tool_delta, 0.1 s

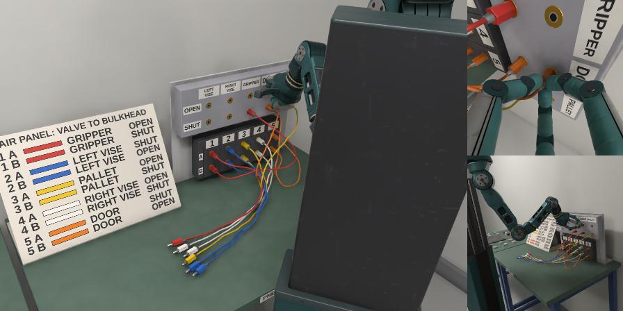R 147 474 1206, -21 48 85, 23 -82 52, 6, tips 0 -13 152, 8 5 150, -11 6 152. Base. Camera 739, 2 50 86, 100 -5 0

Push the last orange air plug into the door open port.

R505503508499502500494t500502498i501500500m504497497 B500500500
